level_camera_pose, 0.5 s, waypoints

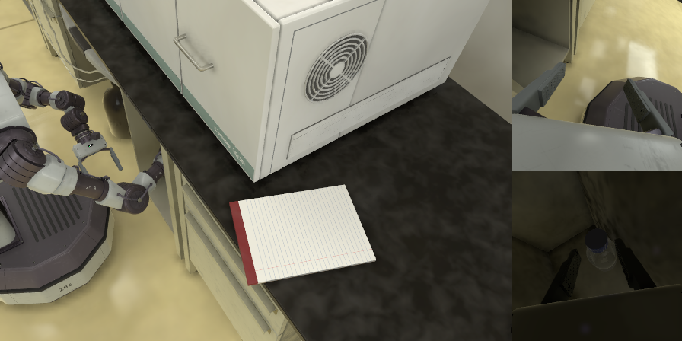R 28 1364 1082, 77 60 20, 26 0 -97, 59. L -449 1355 963, 53 51 -68, -76 -7 -64, 104. Camera 1562, 6 80 60, 100 -8 0
R507841520577560520526500403059 L388839491553551432424493436104

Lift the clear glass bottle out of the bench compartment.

R517849523577561520525499403059
